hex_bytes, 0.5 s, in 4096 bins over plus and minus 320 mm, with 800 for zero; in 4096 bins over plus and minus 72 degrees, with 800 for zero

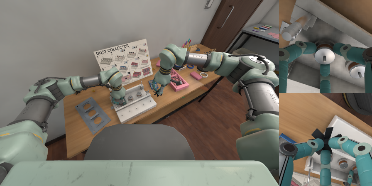R 122 462 377, -6 100 -3, -87 -7 -49, 11, tips 0 -12 145, 13 7 146, -12 7 146. L -132 565 363, 0 100 0, 1 0 100, 33, tips 0 23 144, 21 -13 145, -22 -13 145. Base. Head 0 52. Camera 591, 0 79 61, 100 0 0

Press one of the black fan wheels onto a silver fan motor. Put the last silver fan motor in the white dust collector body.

8028027FF800800800FFF8008008008008008008008008008007FE74A8028017B8C3E80080780D800809806802806807800800800800800
